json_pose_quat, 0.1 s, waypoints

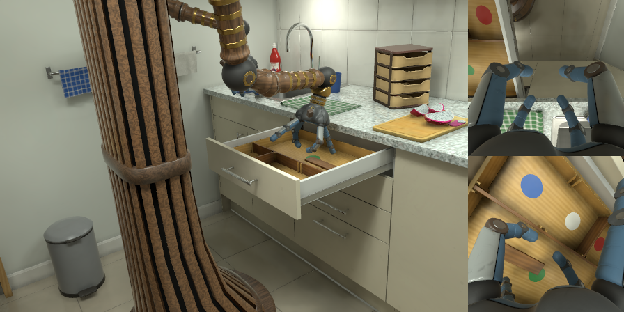R 478 -78 862, -38 4 -92, 12 99 -1, 49, tips 0 -34 164, 146 0 158, 0 34 163, -146 0 158. L 538 399 1018, -1 0 -100, -71 70 1, 80, tips 0 50 179, 50 0 179, 0 -50 179, -50 0 178. Base. Camera -485 -1205 1413, 47 81 -35, 85 -53 -8
{"right": {"position": [0.478, -0.078, 0.862], "rotation": [0.195, -0.062, -0.979, -0.007], "gripper": 0.049, "thumb": [0.000, -0.034, 0.164], "index": [0.146, 0.000, 0.158], "middle": [0.000, 0.034, 0.163], "ring": [-0.146, 0.000, 0.158]}, "left": {"position": [0.538, 0.399, 1.018], "rotation": [0.004, 0.384, -0.923, -0.002], "gripper": 0.080, "thumb": [0.000, 0.050, 0.179], "index": [0.050, 0.000, 0.179], "middle": [0.000, -0.050, 0.179], "ring": [-0.050, 0.000, 0.178]}, "base": [0.000, 0.000, 0.000]}

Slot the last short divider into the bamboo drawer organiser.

{"right": {"position": [0.497, -0.076, 0.863], "rotation": [0.156, -0.166, -0.973, -0.015], "thumb": [0.000, -0.035, 0.164], "index": [0.145, 0.000, 0.158], "middle": [0.000, 0.035, 0.163]}, "left": {"position": [0.539, 0.399, 1.017], "thumb": [0.000, 0.049, 0.179], "index": [0.049, 0.000, 0.179], "middle": [0.000, -0.049, 0.179], "ring": [-0.049, 0.000, 0.178]}}
